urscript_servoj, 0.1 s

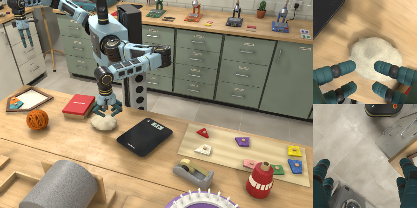R joints 129 46 -110 94 -63 98 135, 469 -219 217, 0 0 -100, 0 100 0, 112, tips 19 -66 131, 19 66 131, -19 66 131, -19 -66 131. L joints 80 131 -79 126 -80 89 -25, 215 502 68, -1 -6 -100, 94 -34 1, 24, tips 19 20 109, 19 -20 109, -19 -20 109, -19 19 108. Torso joints 632. Base. Camera 459 1499 851, -36 -73 -58, -90 44 0
servoj([2.2557, 0.7998, -1.9200, 1.6384, -1.0973, 1.7030, 2.3584]) # right
rq_move(0) # right
set_thumb([0.019, -0.066, 0.131]) # right
set_index([0.019, 0.066, 0.131]) # right
set_middle([-0.019, 0.066, 0.131]) # right
set_ring([-0.019, -0.066, 0.131]) # right
servoj([1.3977, 2.2872, -1.3863, 2.1945, -1.3891, 1.5599, -0.4290]) # left
rq_move(201) # left
set_thumb([0.019, 0.020, 0.109]) # left
set_index([0.019, -0.020, 0.109]) # left
set_middle([-0.019, -0.020, 0.109]) # left
set_ring([-0.019, 0.019, 0.108]) # left
set_torso([0.632])
set_base([0.000, 0.000, 0.0000])

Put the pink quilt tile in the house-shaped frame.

servoj([2.2555, 0.7989, -1.9204, 1.6384, -1.0983, 1.7026, 2.3588]) # right
servoj([1.4038, 2.4122, -1.4382, 2.0213, -1.3993, 1.5632, -0.5730]) # left
set_base([0.000, 0.000, 0.0001])
